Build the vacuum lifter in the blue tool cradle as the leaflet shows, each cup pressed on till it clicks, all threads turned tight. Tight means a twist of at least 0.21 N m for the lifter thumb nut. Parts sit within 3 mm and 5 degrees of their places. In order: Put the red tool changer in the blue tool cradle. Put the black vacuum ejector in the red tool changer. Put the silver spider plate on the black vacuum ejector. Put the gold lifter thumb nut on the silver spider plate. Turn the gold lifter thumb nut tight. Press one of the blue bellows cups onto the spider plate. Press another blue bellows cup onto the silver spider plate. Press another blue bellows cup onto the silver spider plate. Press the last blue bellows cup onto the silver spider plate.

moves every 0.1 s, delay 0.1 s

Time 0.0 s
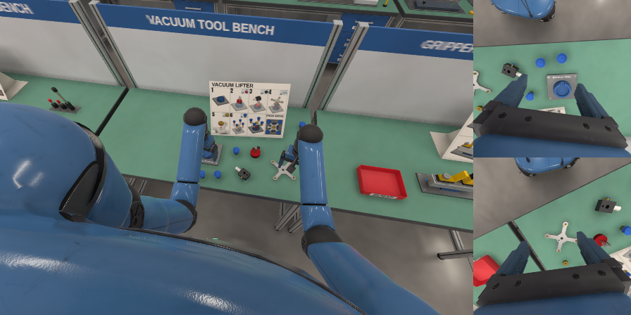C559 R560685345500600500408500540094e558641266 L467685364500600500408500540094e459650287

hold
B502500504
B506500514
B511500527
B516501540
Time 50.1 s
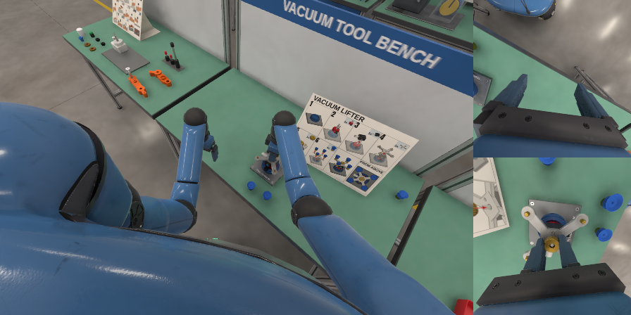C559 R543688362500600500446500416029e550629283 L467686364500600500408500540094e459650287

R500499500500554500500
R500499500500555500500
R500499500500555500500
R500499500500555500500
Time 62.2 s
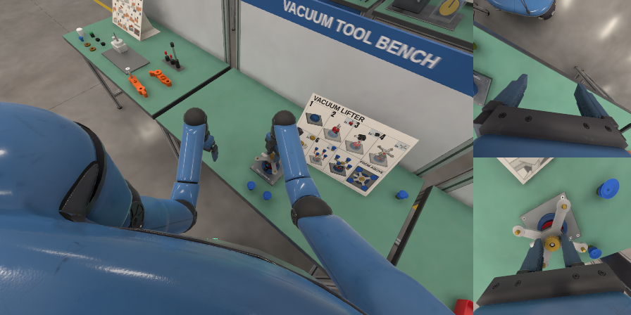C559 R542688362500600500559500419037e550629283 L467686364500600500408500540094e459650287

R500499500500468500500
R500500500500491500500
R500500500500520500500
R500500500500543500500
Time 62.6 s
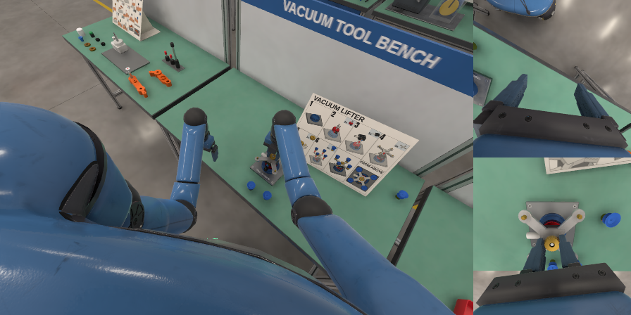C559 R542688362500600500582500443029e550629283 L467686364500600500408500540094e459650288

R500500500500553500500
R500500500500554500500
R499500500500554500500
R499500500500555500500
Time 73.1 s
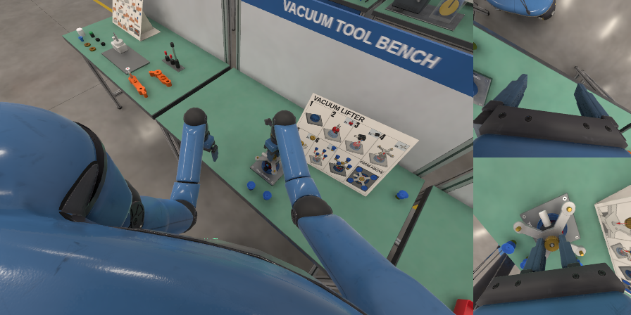C559 R542688362500600500583500555029e550629283 L467686364500600500408500540094e459650287

hold
R500500500500506500500
R500500500500510500500
hold
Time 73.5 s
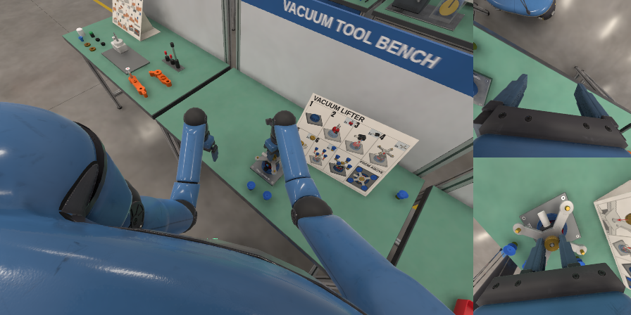C559 R542688362500600500586500550029e550629283 L467686364500600500408500540094e459650287

hold
R500500500500501500500
hold
R500500500500502500500
R500500500500505500500
R500500500500508500500
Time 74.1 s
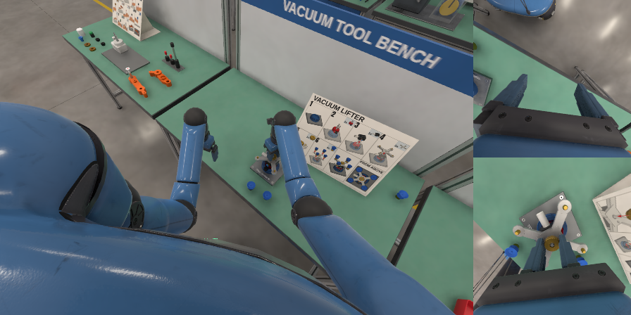C559 R542688362500600500588500547029e550629283 L467686364500600500408500540094e459650287

R500500500500507500500
hold
hold
R500500499500505500500
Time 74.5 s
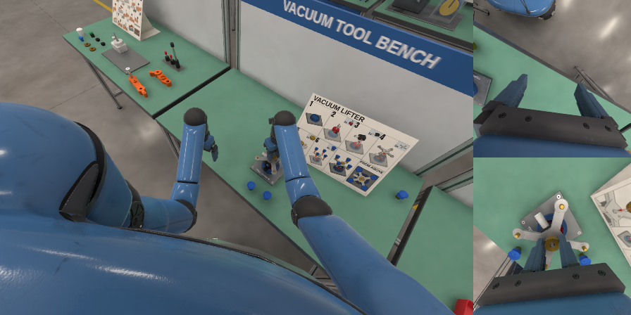C559 R542688362500600500592500539029e550629283 L467686364500600500408500540094e459650287

R500500499500508500500
R500500500500506500500
R500500500500503500500
hold
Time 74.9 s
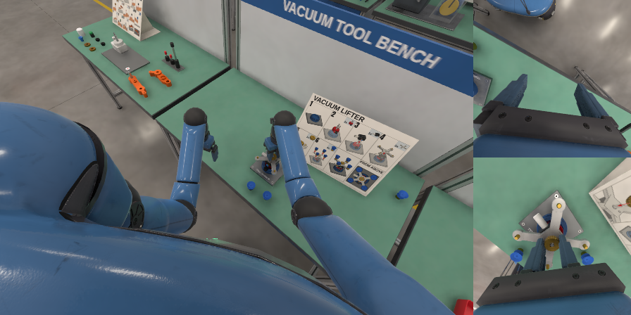C559 R542688362500600500594500533029e550629283 L467686364500600500408500540094e459650287

hold
R500500500500499500500
R500500500500497500517
hold
R500499500
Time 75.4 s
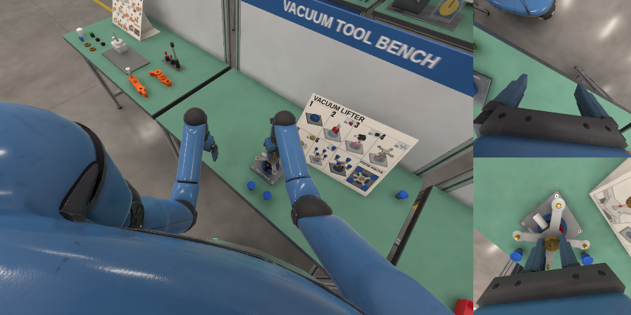C559 R542688362500600500594500535029e550629283 L467686364500600500408500540094e459650287

hold
hold
hold
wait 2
R500493499
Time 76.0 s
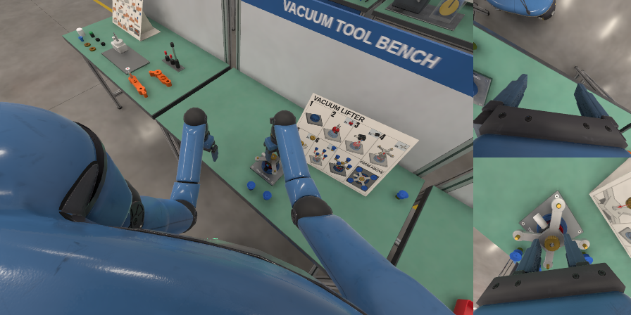C559 R542688362500600500594500535046e550629283 L467686364500600500408500540094e459650287

R502487497500498500500
R510485488500488500500
R520488477500478500510
R529499472500474500500
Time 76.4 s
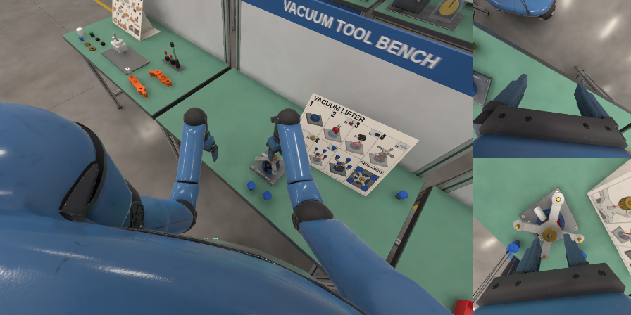C559 R546683359500600500589500546046e551631280 L467686363500600500408500540094e460650287

R534511473500473500500
R535521478500475500500
R534526482499477500500
R533528485499477500500
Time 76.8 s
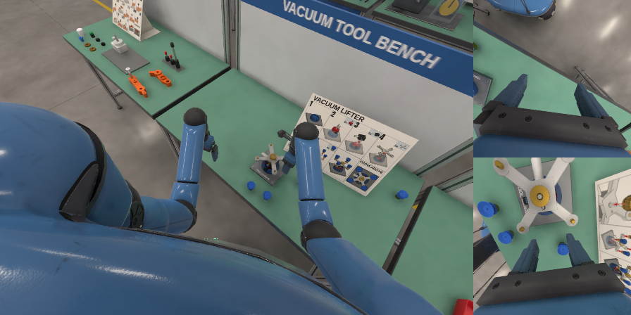C559 R560688348499600501564500577056e557639270 L467686364500600500408500540094e459650288

R531527486500477500500
R525521487500480499500
R519514490500485499500
R512508494500491500500
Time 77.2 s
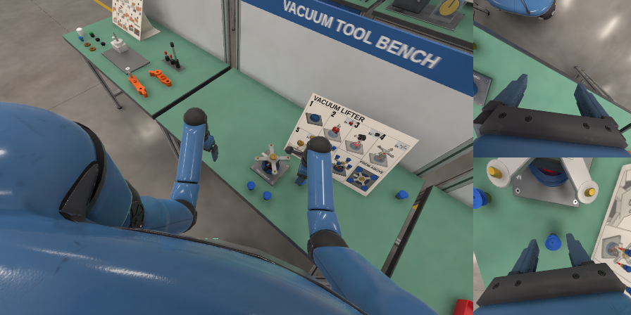C559 R572699342500600500537500593056e561642263 L467686364500600500408500540094e459650287

R506504496500495500500
hold
R500500500
hold
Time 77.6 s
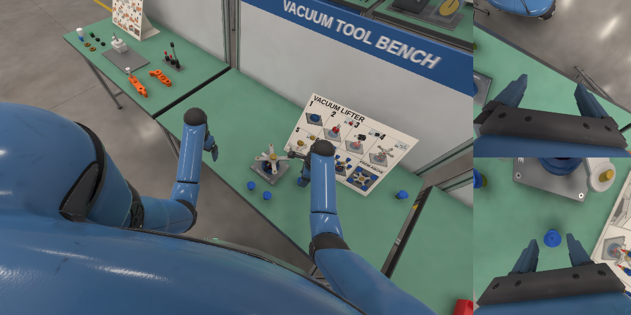C559 R575701341500600500530500595056e562643262 L467686364500600500408500540094e459650287

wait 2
R500503500
R500507500
R500511500
R500512500
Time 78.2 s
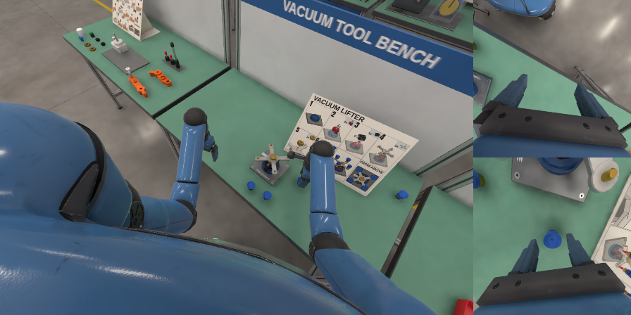C559 R575702341500600500531500595056e562643262 L467686364500600500408500540094e459650287

R500509500
R500505500500500500460
R500502500500500500460
R500501500500500500460
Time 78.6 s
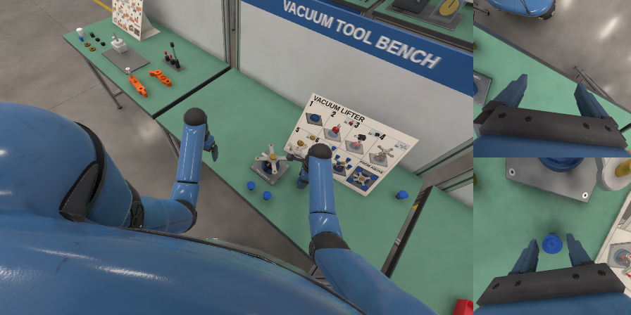C559 R575706341500600500531500595056e562643262 L467686364500600500408500540094e459650287

hold
hold
R500500499500500500460
R500500499500500500490
